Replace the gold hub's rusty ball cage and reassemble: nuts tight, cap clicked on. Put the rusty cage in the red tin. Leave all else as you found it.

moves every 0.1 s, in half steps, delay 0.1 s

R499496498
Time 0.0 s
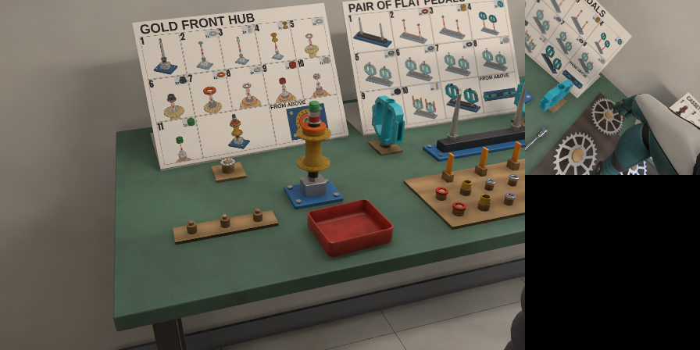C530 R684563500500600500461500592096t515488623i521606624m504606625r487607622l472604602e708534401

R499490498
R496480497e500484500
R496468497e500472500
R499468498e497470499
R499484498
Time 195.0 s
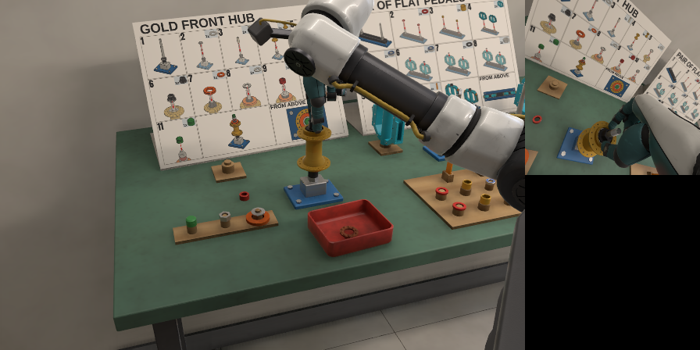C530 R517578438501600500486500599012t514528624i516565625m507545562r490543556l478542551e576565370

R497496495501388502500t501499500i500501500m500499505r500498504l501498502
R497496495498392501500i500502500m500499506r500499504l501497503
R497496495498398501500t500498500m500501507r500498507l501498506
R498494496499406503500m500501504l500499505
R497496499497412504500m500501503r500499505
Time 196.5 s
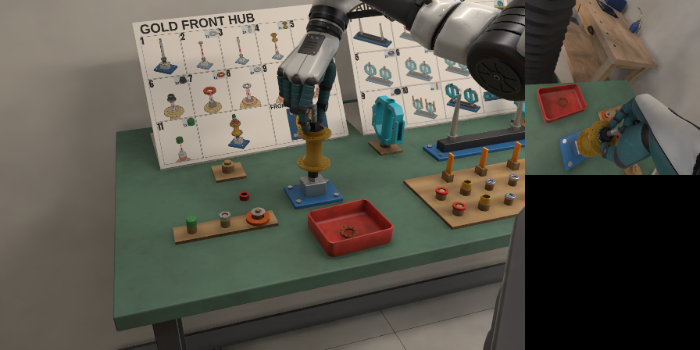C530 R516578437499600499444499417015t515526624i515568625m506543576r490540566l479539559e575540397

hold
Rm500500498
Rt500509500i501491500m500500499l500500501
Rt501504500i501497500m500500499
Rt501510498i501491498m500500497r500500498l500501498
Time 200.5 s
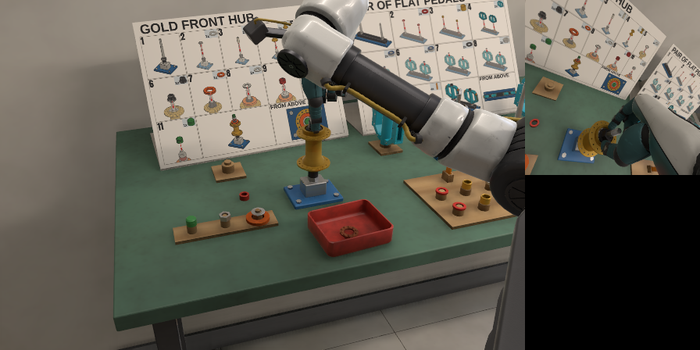C530 R517578437500600500493500600011t515528624i516564625m506545563r490543556l478542551e574565369

R498496496500386500500t500499500m500500501r500500501l500500501
R495496496498390501500t500498500i500501500m500499505r500500503l501498503
R495496494496394502500i499502500m500498507r500499503l501497504
R497496495497402504500m500499507r501497504l501498505
R498496496499410503500m500500505r500498504
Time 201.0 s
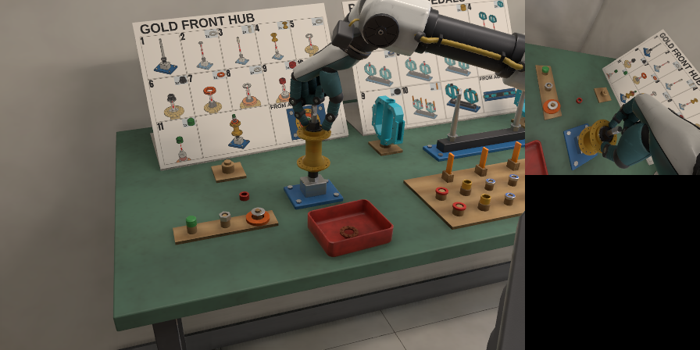C530 R517578437501600500412501547014t515526624i515567625m506543568r490542559l479540554e606547388

R497496499498416501500m500501504r500498503l500500503
R496496500498418501500m500500503r500500502
R496498497498418501500m500501503r500500502
R496498497501412502500
R498498496501404502500
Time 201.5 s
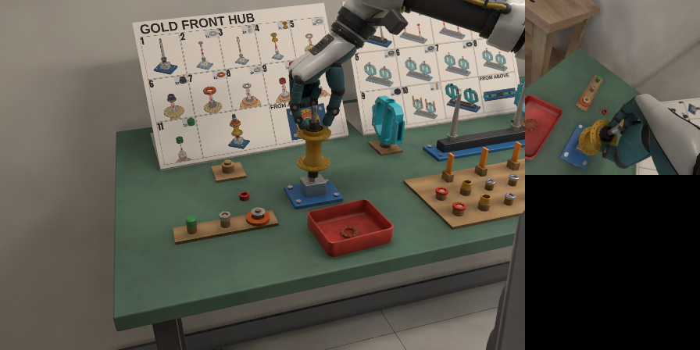C530 R516578438501600500404501471014t515526624i515568625m507543572r490540564l478539558e601539396

R498496496500408500500m499501502
R499496494499424498500
R499496494501446497500
R503496496502472499500
hold
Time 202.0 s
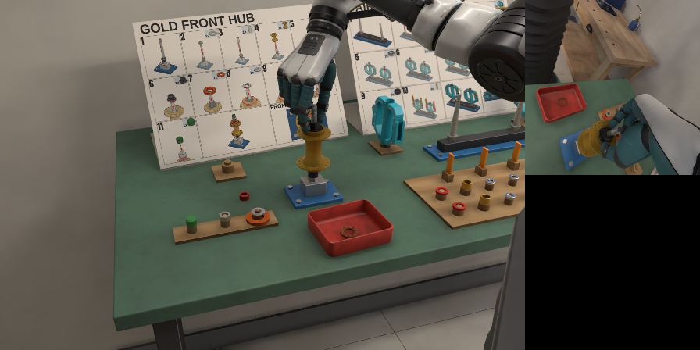C530 R515578437500600500444499417015t515526624i515568625m506544574r490540564l478539558e575540397

Rr500500501
hold
Rt500507501i500494501r500500502l501500501
Rt501501500i501499500
Rt501508498i501493498m500499498r500501499l501500500
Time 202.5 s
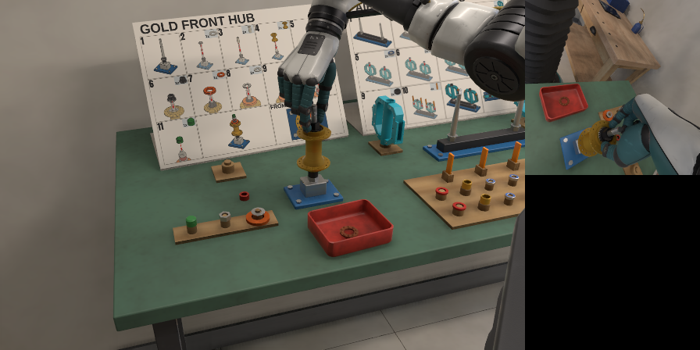C530 R516578437500600500445500417011t515529625i515566626m506544574r490540566l479539559e574540397

Rt501515496i502485496m501500497r500500497l500500497
Rt501517496i502484496r500500497
Rt501511497i501489497m500500497r500500497
R503498496500504500500t501512496i501488496m500500497r500500497l501500498
R503498496500512500500i502487496m500500497l501501498
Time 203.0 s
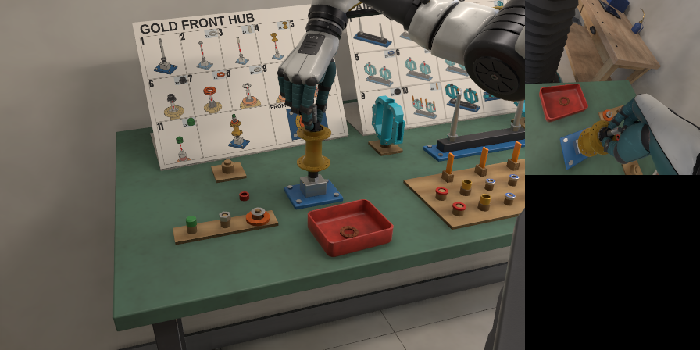C530 R516578437500600500444500417004t515534624i515561625m506544570r490540562l479539556e574539397

R501498497500526500500t502515495i503485495m500500497r500500497l501501498
R501498497500552500500m500500497l500500498
R504498498502576499500m500500497r500501497l500500498
R504498498500588500500
R504498498501590502500i501485495m500500497l500501498
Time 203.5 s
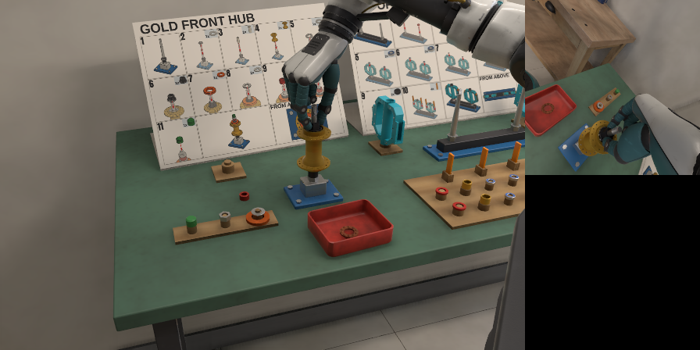C530 R516578438501600500418501442003t515535623i517562625m507544566r490540559l479540553e588541397

R503498496501588502500
R501498497501586502500t502513496m500501498r499501499
R499498498501584502500
R498498496500586500500
R498498496500586500500r500502499l500501500
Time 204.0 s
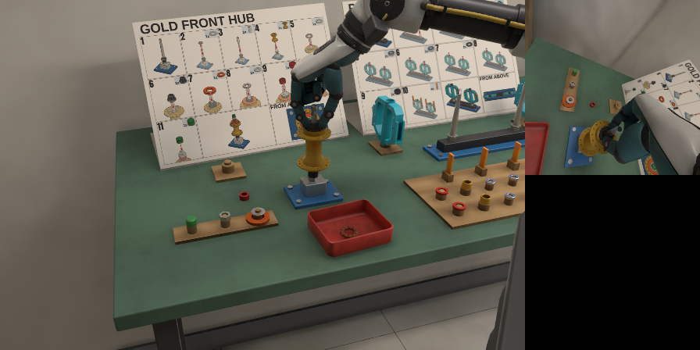C530 R516578437500600500404500527004t516535624i515562625m507545563r490541557l478541551e609539394

R499498498500590500500
R499498498502598499500
R499498498502608499500
R499498498502610499500
R499500498501612497500t500515495
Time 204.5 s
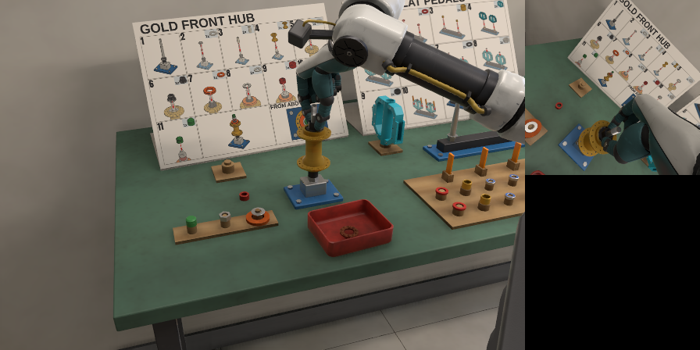C530 R516578437499600499461500592004t516534624i516561625m507545563r490543556l478542551e594559379

R499500498501614497500
R499498498501604497500
R499498498501584497500
R501498497501560497500
R501498497499530498500
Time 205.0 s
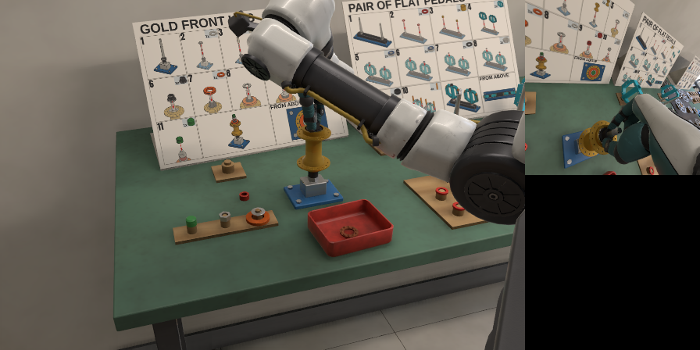C530 R516578437499600500548500588004t514533624i516560625m507545563r490543556l478542551e562563367

hold
hold
R501498497500498500500t503513496i502489496
R502498499500488500500t501506499i501495499
R502498499500450500500t500499500i500501500
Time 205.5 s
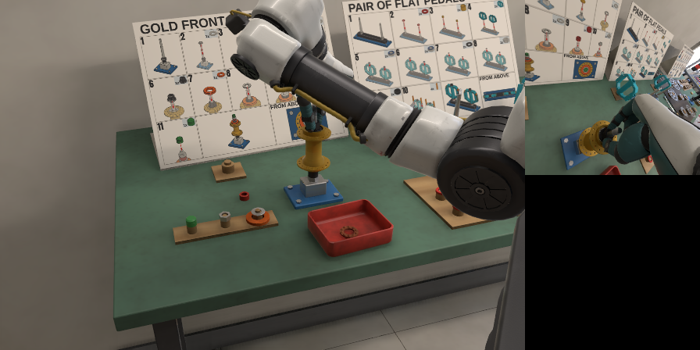C530 R516578437500600500555500584005t514533624i516560625m507545563r490543556l478542551e558562367

R502500499502410499500t500497500i500503500
R502500499502392499500t499496500i500505500
R504498498500386500500t498496500
R501498497500386500500
R498498496500384500500i499503500
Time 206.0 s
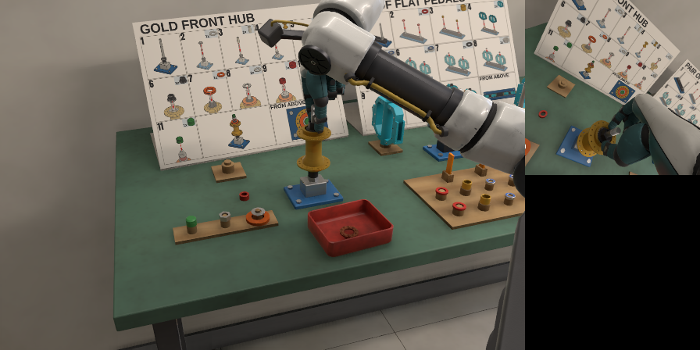C530 R517578438501600500473500596012t514528624i516564625m507545563r490543556l478542551e581564372

R495498494498388501500
R495498494498394501500i500503501
R495498496499402503500i500502501
R495498496497410504500
R496500497498418501500
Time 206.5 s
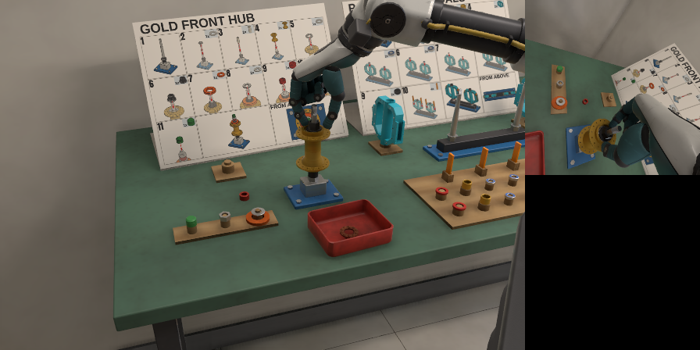C530 R517578437501600501405500532014t514527624i515567625m507545563r490543556l478542551e609542391

R497500499498430501500
R496500497498442501500
R498498496498458501500
R498496496500472500500i500499500
R499496498500486500500
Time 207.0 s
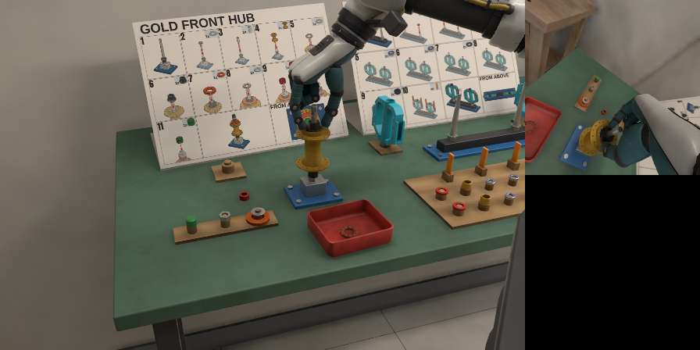C530 R516578437500600500402500481014t514527624i515567625m507545563r490543556l478542551e603538396

Rt500499500m500499504r500499502l500499501
hold
Rt501499500m500500504r500497504l501497503
Rt501505500i500495500m499499509r500498509l501498508
hold
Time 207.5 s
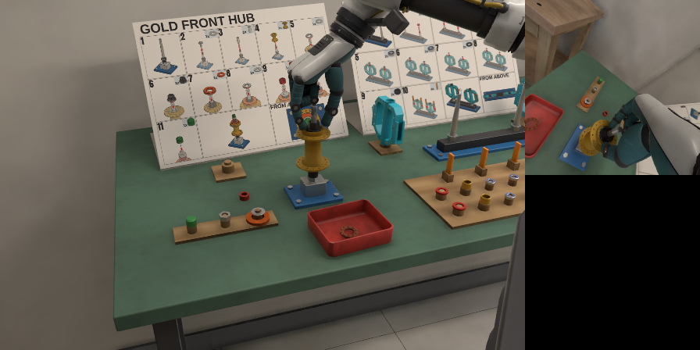C530 R516578437500600500403500475014t514526624i515567625m507544567r490541558l478540553e601539397

Rt501505500i500499500r500500505
Rt500504500m500501502
Rt500504500
Rt501503499i501493499
R500498496500502500500t501510496i502485496m500500497r500500497l500500498
R500498496500508500500t502517494i503478493l501500497
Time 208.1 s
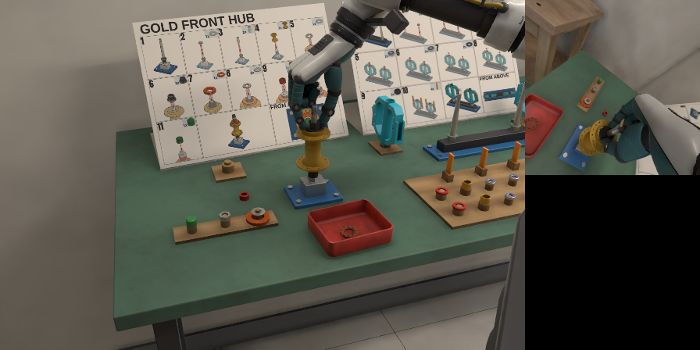C530 R516578437500600500403500475008t515532624i515566626m506544574r490540566l479539560e600539397

R501498497500514500500t503521492i504477491m500500497r500500497
R503498496502524499500t503524491i504475490m500500497r500500497l501501497
R503498496502534499500t504526490i505473489m500500497r500500497
R503498496500544500500m500500497r500500497l500500498
R501498497500550500500m500500497r500500497l500500498
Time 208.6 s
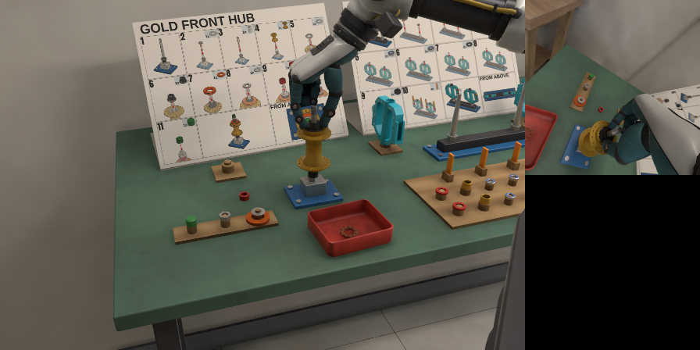C530 R516578437500600500400500497008t513531624i515564626m506544569r490540561l479540555e605538396

R501498497500552500500m500500497l500500498
R501498497502552499500m500500497r500501497l500501498
R499498498502552499500
R499498498500552500500m500501497l500501498
R501498497500552500500
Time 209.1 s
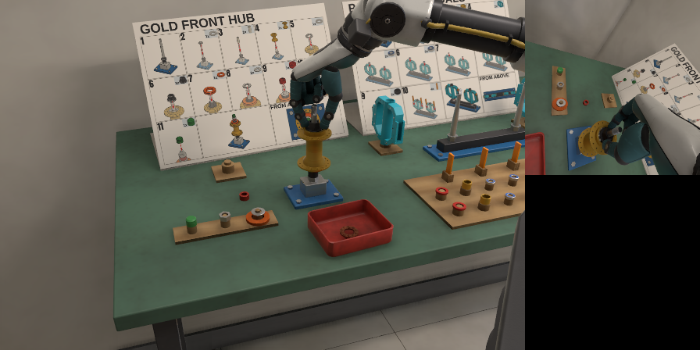C530 R516578437500600500410500544008t513531624i516564626m506544565r490541557l479541552e609542392

R501498497502552499500r499501499l500501499
R499498498502552499500
R499496498500546500500
R501496497500528500500r500502499
hold
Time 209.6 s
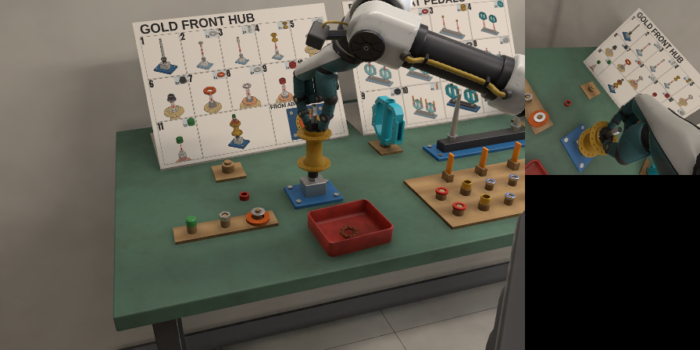C530 R516578437499600500438500578009t512531624i516564626m506545563r490542556l478542551e601554383

hold
Rt506526490
R501498497501490497500t505518494i502481493m500499503r500499502l500499501
R499498498501456497500t504504498i500495498m500499506r500499503l501498505
R500498500500424500500t503496500i499503500m500499509r500498509l501497506
R500496500498424501500t501495500i500504500m500500505r500499505l501498506
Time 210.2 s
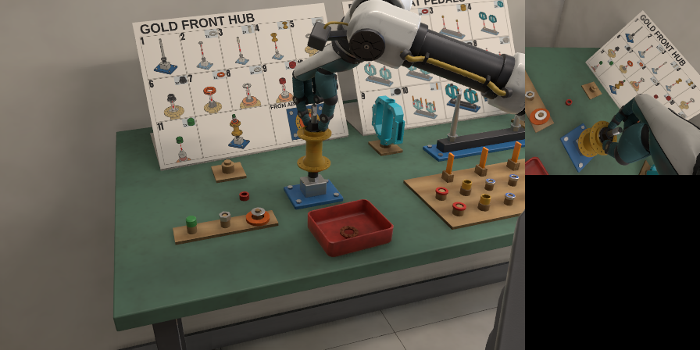C530 R516578437500600500433500575008t513531624i516564626m506544564r490542557l478541552e603552385

R498496496498444501500t500494500i500505500
R495496496499470503500t500497500m500500502r500500502
Rm500500502l500500501
Ri499500500m500500502r500500502l500500501
R501498497500500500500i500499500m500500503r500500502
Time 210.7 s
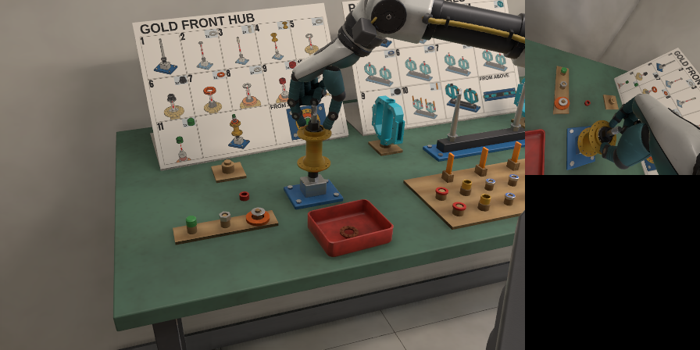C530 R516578437500600500406500534016t515525624i515569625m506544572r490541564l479539559e610541393

R501498497t500505500i500495500r500499501
Rt500501500i500497500
Rt501510498i502490498m500500499r500500499l500501499
Rt502519495i503481494m500500497r500500497l501500497
Rt502525491i504475490l501501497
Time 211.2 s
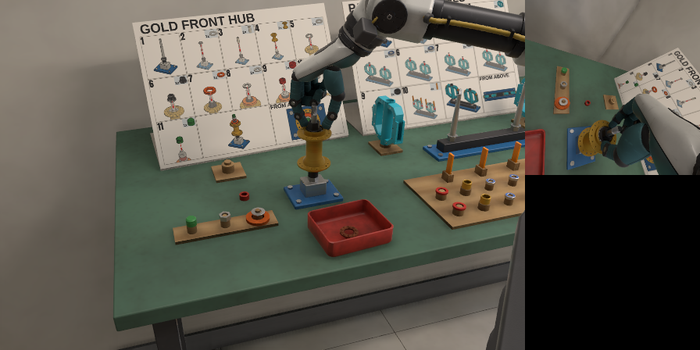C530 R516578437500600500406500534012t515528624i515566625m506544574r490540566l479539559e610540393

Rm500500497r500500497
Rt502522492i504476490m500500497r500500497l501500498
R501498497500506500500m500500497l500500498
R501496497502514499500i505475490m500500497r500500497l500500498
R499498498501524497500t503523491m500500497l500500498
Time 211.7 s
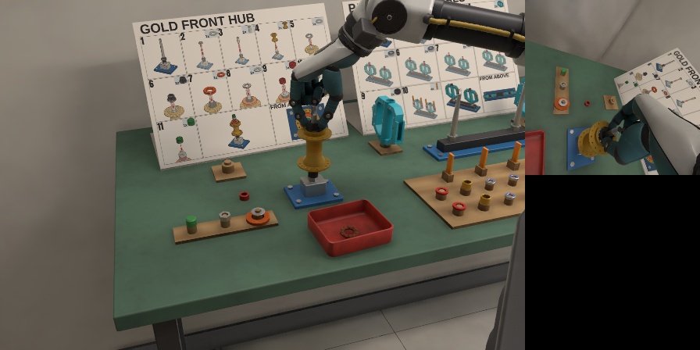C530 R516578437499600500407499536003t515535623i516561624m507544569r490540561l479539555e610540392

R498498496499534498500t503522491m500500497r500501497l500501498
R498498492500540500500t508521491i492480491m500500497l500501498
R498496492500544500500t512519492i490482491m500500497r500501498
R497496495500548500500t509516494i489487494m500501498r500501498l500501499
R498496496500548500500
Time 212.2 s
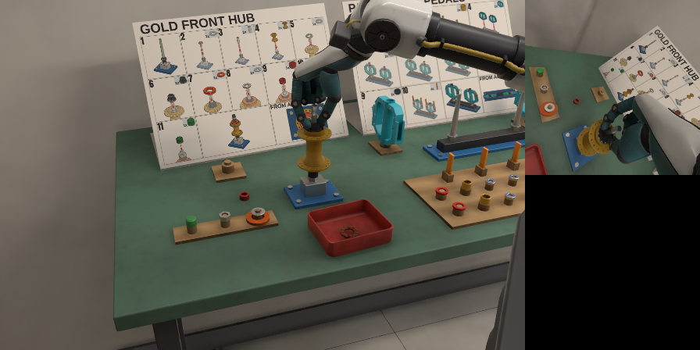C530 R517578437500600500422500563000t507540621i529555623m507544564r490541557l479541552e606549387

R499498498501548497500t510518493i495481491m500501499r499501499l500501499
R501498502501544497500i502477489r499502499
R503498501499528498500t507521492
hold
R504498500502502499500t505521492i502478490
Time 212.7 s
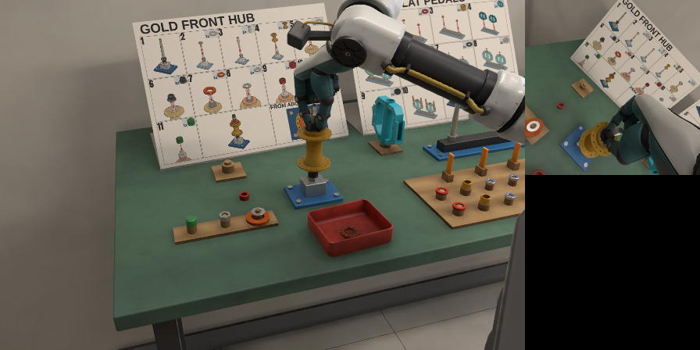C530 R516578437500600499452500587002t508536623i518559624m507545563r490543556l478542551e594559378

hold
Rt504521491i500480491
Rt504515494i495486494
Rt503503499i495496498
Rt503496502i498503501
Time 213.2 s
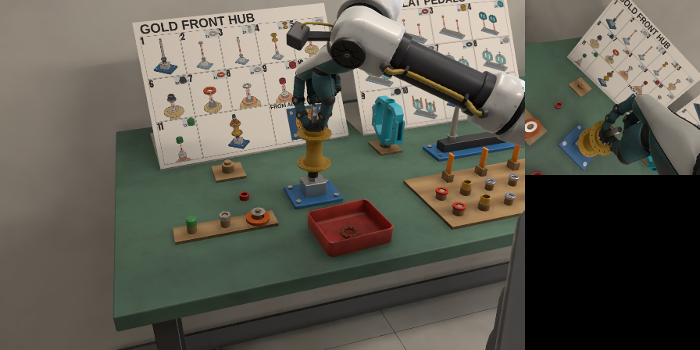C530 R516578437500600500453500588000t506539621i527555623m507545563r490543556l478542551e593560378

Rt504495501i501504500
R502494499t503494501i501505501
R501480497t506477501i498522501m500499505r500498504l500498504
R498462496t506477502i495527501m500499506l500499503
R498446496t505484501i493518500m500500506r500498507l501498506
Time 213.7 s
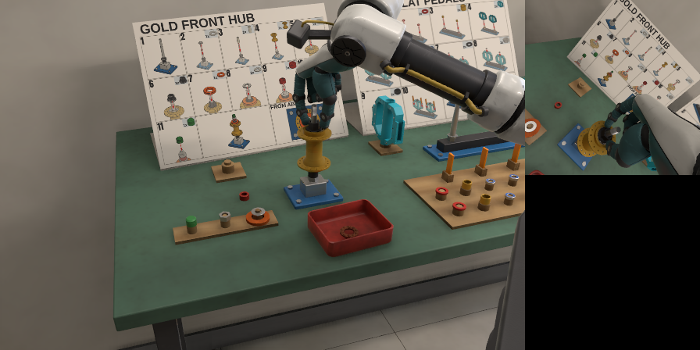C530 R517577437500600500453500588012t509528623i524566625m507545564r490543556l478541552e593559379

R495444494t503494501i495503500m500500506r500500504l501500503
R477460482i496496500m500500505r500500504l500500503
R458484466500502500500m500499504l500500502
R434496446500508500500i498499500r500500502
R419500434500510500500r500500502
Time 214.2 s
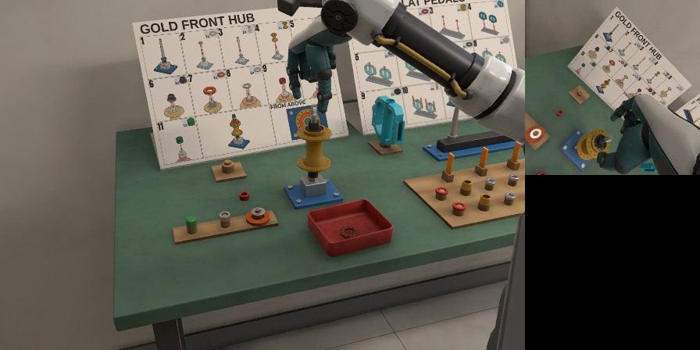C530 R512567434500600500453500588036t514512624i516581626m507544573r490541564l478540558e584560378

R417518430499512498500l501500501
R425546437501514497500r500499501
R449578457502516499500
R475606477501516502500
R492620488501514502500l500499501
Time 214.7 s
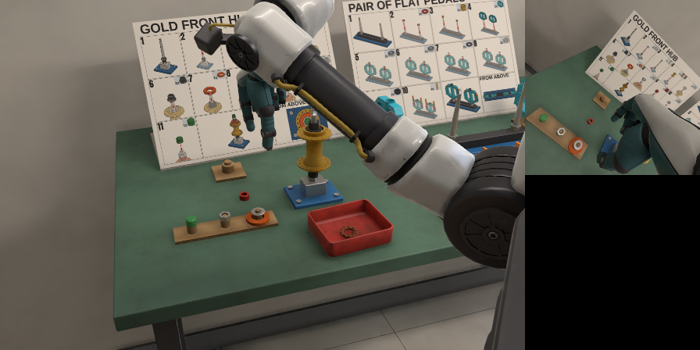C530 R492577419501600500464500593036t514512625i515581626m507543574r490540566l479540559e556567352

R500618496500512500500
R501594497500508500500
R500564496501504502500
R500532496
R501508497
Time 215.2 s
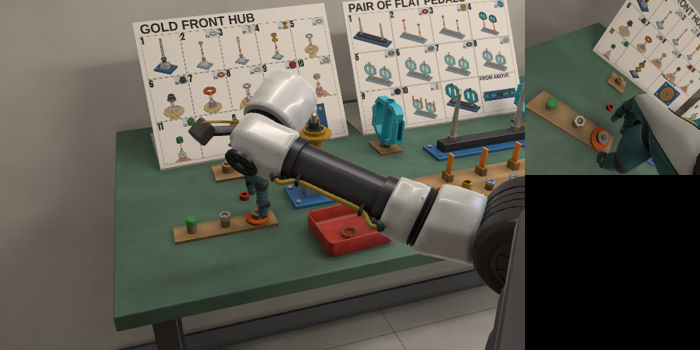C530 R491604417500600500473500596036t514512625i515581626m507543574r490540566l479539560e560571345

hold
hold
R502508499
R502520499500502500500
R502524499
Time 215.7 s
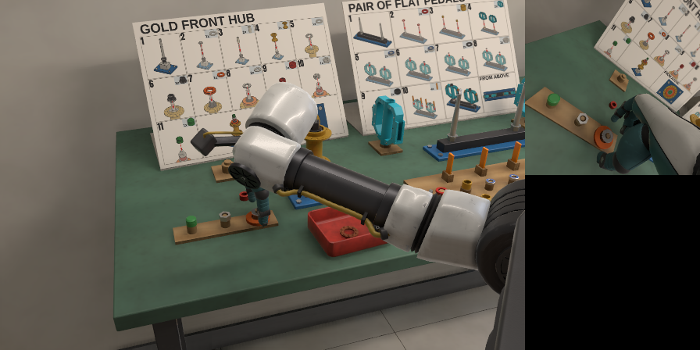C530 R492608418500600500473500596036t514512625i515581626m507543574r490540566l479539560e561571345

R501520497
R501512497
hold
hold
Rt501512500i500489500
Rt500503500i500496500l500500499
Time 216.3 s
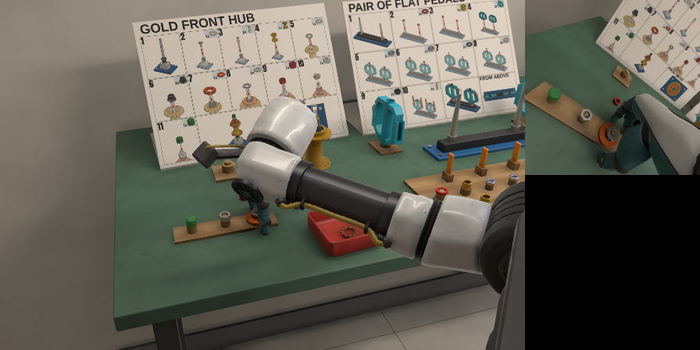C530 R492611418500600500474500597035t514512625i515581626m507543574r490540566l479539560e562571344

Rt501508499i501492499m500500498r500500498l500501498
Rt501513498i502487498m500500497r500500497l501500497
Ri501487498m500500497r500500497l501501497
Rm500500497r500500497
Rt501511498i501490498m500500497r500500497l501501498
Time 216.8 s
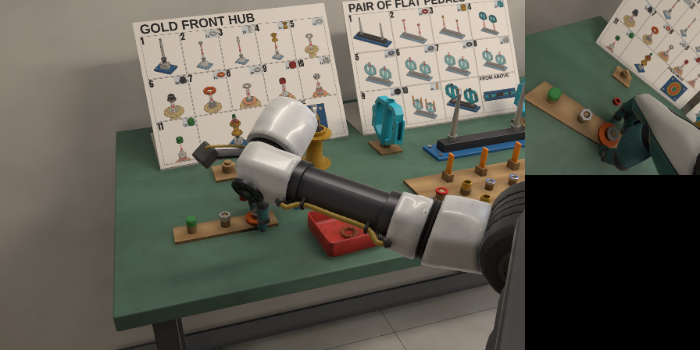C530 R492611418500600500474500597021t515521624i516571625m507543571r490540563l479539557e562571344

R500498500i501489498m500500497r500500497l500501498
R500494500t500512498m500500497r500500497l500500498
R500488500m500500497r500501497l500500498
R500482500t500508499i501493499m500500497r500501497l500501498
R501480497t501505499i501496499m500501498
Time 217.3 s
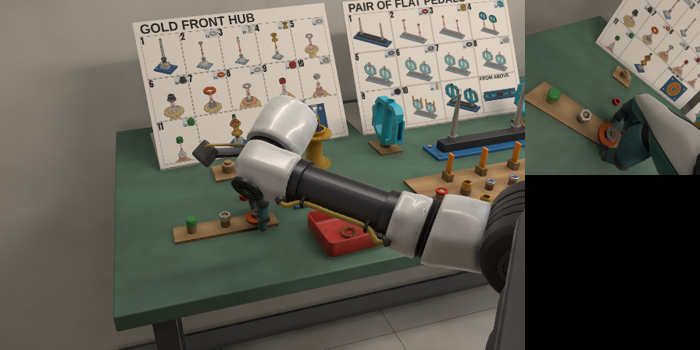C530 R492611418500600500474500597021t515522624i515571625m507543566r490540559l479540554e561571345

R501476497r500501500
R501470497m500501501l500500501
R499452498m500500502r500501501
R499434498
R499408498
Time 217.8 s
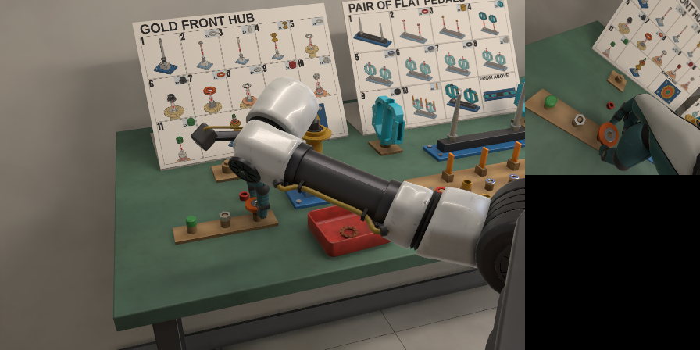C530 R492604418500600500474500597022t515521624i515572625m507544566r490542558l478541553e561571345

R502386499
R505378502i500494499r500500501
R513380507t500506499i500493499
R530396523t501508499i501492499m500500499r500500499l501500499
R550416540t501509499i501491499m500500498r500501498
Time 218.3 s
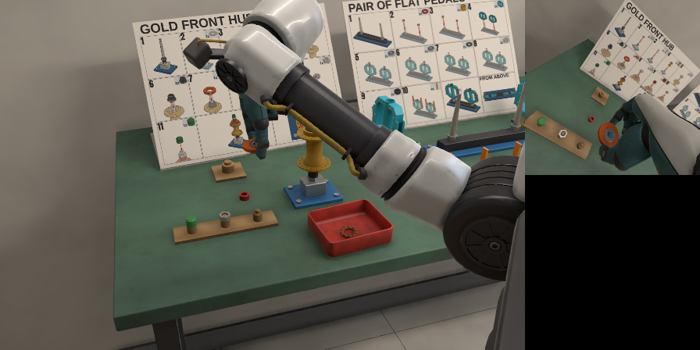C530 R493576419499600500474500596022t515521624i515572625m507544566r490542559l478541553e554567351

R571446556t501508499i501492499m500500497l500500498
R585472564t500504499i500495499m500500499l500500499
R579494558m500500501r500500501l500500501
R561506545r500499501
R534516523t501506499m500500502
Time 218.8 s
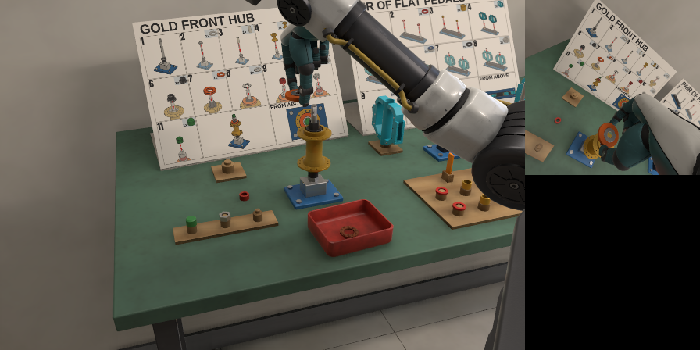C530 R511564434500600500474500596022t515521624i515571625m507544564r490543557l478541552e573562374

R515520508
R502514499
hold
hold
hold
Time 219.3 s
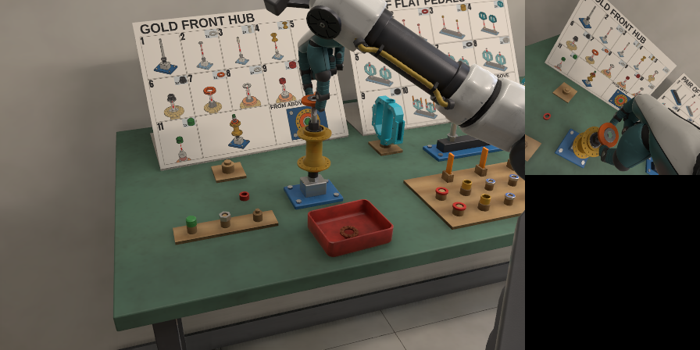C530 R516568437500600500474500596022t515521624i515571625m507544566r490542558l478541553e582561377

R503506501
R501514502
R500516500
R499510498
R499504498
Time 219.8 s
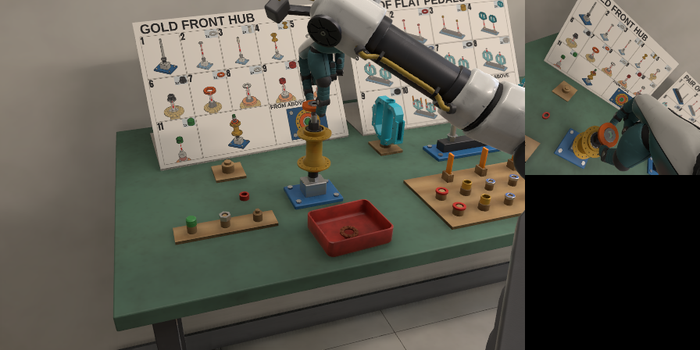C530 R516571438500600500474500597022t515521624i515571625m507544566r490542558l478541553e583561377

hold
hold
Rt499505499r500500501l501499501
hold
hold
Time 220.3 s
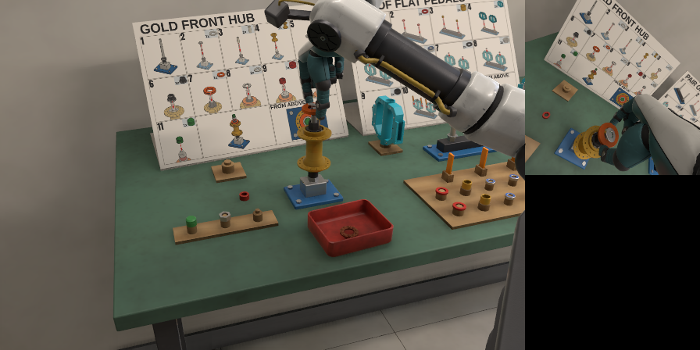C530 R516572438500600500474500597022t515521624i515571625m507544566r490542558l478541553e583561376

hold
R498496496
hold
hold
hold
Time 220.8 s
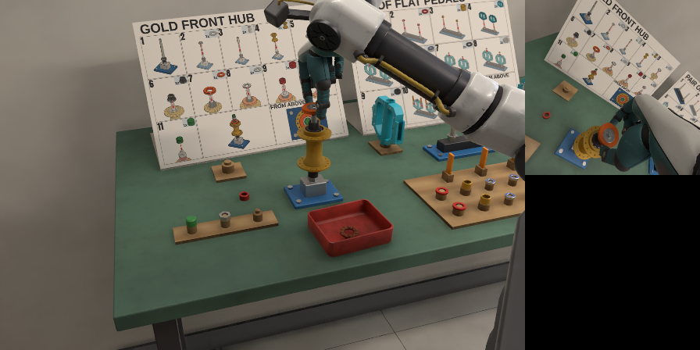C530 R516572438500600500474500597022t514521624i515571625m507544566r490542559l479540554e583561376

R500506496
R502516495t501506500
R502518495
R501512497
R499506498
